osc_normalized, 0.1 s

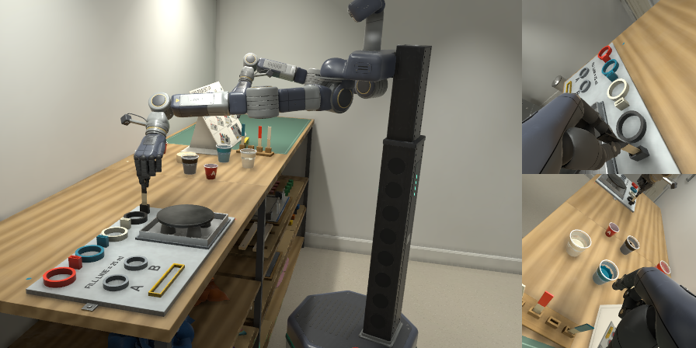R 593 -77 171, -1 0 -100, -17 99 0, 72, tips 15 -12 123, 15 106 124, 6 44 74, -10 40 66, -21 39 59. L 429 731 101, -7 7 -100, 36 -93 -9, 0, tips 16 -42 125, 17 -56 125, 6 -44 68, -10 -41 61, -22 -40 55. Base. Camera -474 1727 538, 45 -84 -29, -87 -48 4

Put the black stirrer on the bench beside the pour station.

[0.000, 0.006, -0.042, 0.001, -0.006, 0.007, -0.23, 0.000, 0.053, 0.006, 0.000, -0.037, 0.005, 0.000, 0.000, 0.000, 0.000, 0.000, 0.000, 0.000, 0.000, 0.000, 0.000, 0.000, 0.000, 0.000, 0.000, 0.000, 0.99, -0.001, 0.016, 0.005, -0.004, -0.012, 0.006, 0.000, 0.000, 0.000, 0.000, 0.000, 0.000, 0.000, 0.000, 0.000, 0.000, 0.000, 0.000]
